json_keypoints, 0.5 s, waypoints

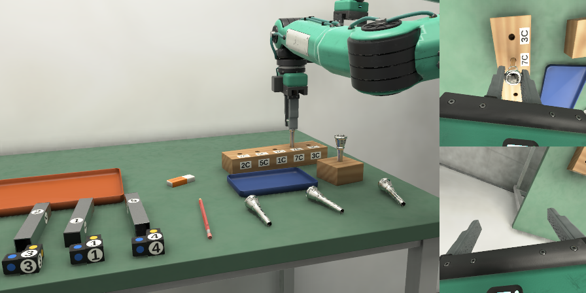R 667 -28 267, 2 3 -100, 8 100 4, 110. L 676 271 101, 0 0 -100, -71 71 0, 26. Camera 140 1192 319, 62 -75 -25, -78 -63 -3
{"right": {"points": [664.5, -31.7, 387.0, 661.3, -92.4, 264.8, 671.9, 37.1, 269.4]}, "left": {"points": [676.1, 270.7, 220.8, 659.6, 287.0, 100.9, 692.0, 254.4, 100.8]}}

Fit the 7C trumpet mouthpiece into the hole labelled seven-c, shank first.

{"right": {"points": [664.6, -31.6, 386.9, 661.4, -92.3, 264.7, 672.0, 37.2, 269.3]}, "left": {"points": [675.4, 270.5, 206.9, 668.2, 277.7, 86.9, 682.3, 263.5, 86.9]}}
